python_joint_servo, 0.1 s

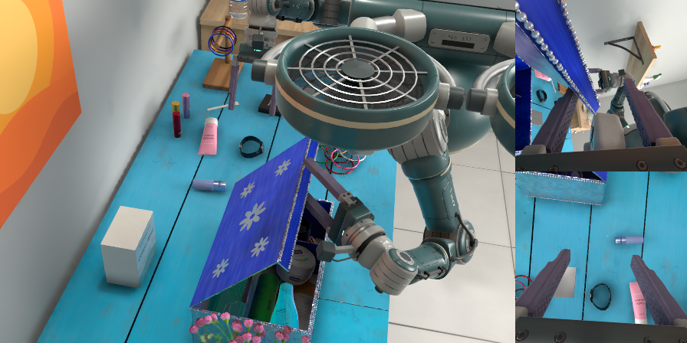R joints 67 38 -55 104 -91 92 -29, 344 -74 210, 1 41 -91, 100 0 1, 80. L joints -27 -3 71 134 128 -95 -156, 188 226 289, 71 -70 10, -14 0 99, 58. Torso joints 529. Camera 134 1084 1041, 12 -75 -65, -98 -19 4
right.servo_j([1.170, 0.660, -0.956, 1.823, -1.596, 1.609, -0.507])
right.gripper.move(0.080)
left.servo_j([-0.479, -0.053, 1.237, 2.339, 2.230, -1.662, -2.729])
left.gripper.move(0.058)
torso.move(0.529)

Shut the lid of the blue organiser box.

right.servo_j([1.170, 0.660, -0.956, 1.823, -1.598, 1.607, -0.507])
left.servo_j([-0.562, -0.081, 1.264, 2.317, 2.220, -1.726, -2.727])
left.gripper.move(0.080)
